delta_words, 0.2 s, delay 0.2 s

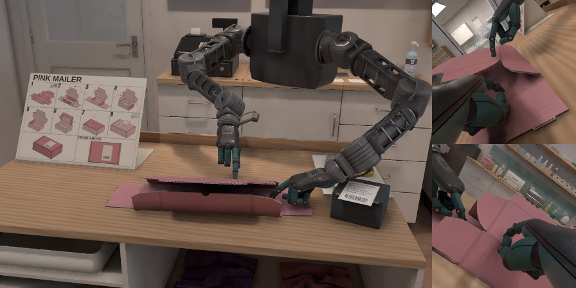R 45 499 1132, -2 96 -27, -9 -27 -96, 0, tips 32 78 94, 29 112 120, 5 41 64, -10 38 59. L 210 557 1025, -25 97 0, 97 25 -1, 0, tips 33 -78 95, 30 -114 119, 5 -40 64, -10 -37 59. Base. Camera 547, 0 34 94, 100 0 0

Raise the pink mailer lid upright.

R down 1 away 11 tipnear 1t500500500i501502500m500499501r500500500 L right 6 down 32 away 13 cw 1 tipright 5t500500500i499535507m500500500r500500501 B500500500
